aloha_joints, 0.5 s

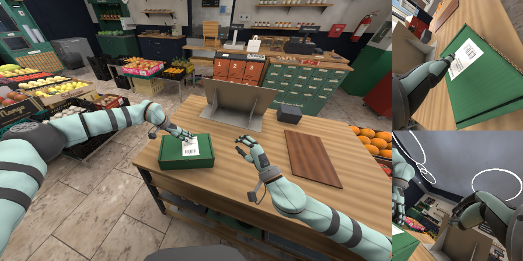R joints 4 58 -29 139 -48 -40 117, 426 -177 1066, 83 40 -38, 39 5 92, 14, tips 13 26 104, 18 53 105, 3 53 105. L joints 85 42 -81 77 -95 58 131, 564 69 954, 9 15 -98, -21 97 13, 25, tips 47 -87 63, 22 -120 81, 4 -128 87. Torso joints 283. Base. Camera 124 -6 1418, 74 -5 -67, -6 -100 0
[1.475, 0.740, -1.420, 1.341, -1.649, 1.011, 2.278, 0.31, 0.047, -0.087, 0.063, 0.022, -0.120, 0.081, 0.004, -0.128, 0.087, 0.078, 1.017, -0.510, 2.422, -0.836, -0.706, 2.040, 0.18, 0.013, 0.026, 0.104, 0.018, 0.053, 0.105, 0.003, 0.053, 0.105, 0.283, 0.000, 0.000, 0.000]

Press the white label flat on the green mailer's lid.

[1.453, 0.686, -1.429, 1.298, -1.667, 0.979, 2.292, 0.31, 0.047, -0.087, 0.063, 0.022, -0.121, 0.080, 0.004, -0.128, 0.086, 0.079, 1.017, -0.509, 2.420, -0.837, -0.704, 2.042, 0.18, 0.013, 0.026, 0.104, 0.018, 0.053, 0.105, 0.003, 0.053, 0.105, 0.283, 0.000, 0.000, 0.000]
